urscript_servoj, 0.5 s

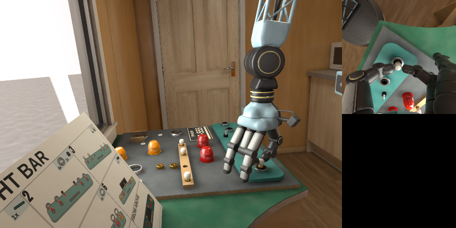R joints -26 31 -2 136 14 11 -33, 468 195 54, 3 4 -100, 72 69 5, 17, tips 0 -23 157, 30 95 176, 0 17 160, -30 94 176. Torso joints 591. Base. Camera 550 847 381, 24 -94 -26, -97 -22 -9
servoj([-0.4624, 0.5392, -0.0358, 2.3722, 0.2364, 0.1946, -0.5674])
rq_move(227)
set_thumb([0.000, -0.023, 0.157])
set_index([0.030, 0.095, 0.176])
set_middle([0.000, 0.017, 0.160])
set_ring([-0.030, 0.094, 0.176])
set_torso([0.591])
set_base([0.000, 0.000, 0.0000])

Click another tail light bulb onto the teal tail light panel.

servoj([-0.5287, 0.5513, -0.1160, 2.2050, 0.1709, 0.3873, -0.4970])
rq_move(204)
set_thumb([0.000, -0.028, 0.158])
set_index([0.030, 0.122, 0.159])
set_middle([0.000, 0.025, 0.160])
set_ring([-0.030, 0.122, 0.159])
set_base([0.000, 0.000, -0.0001])
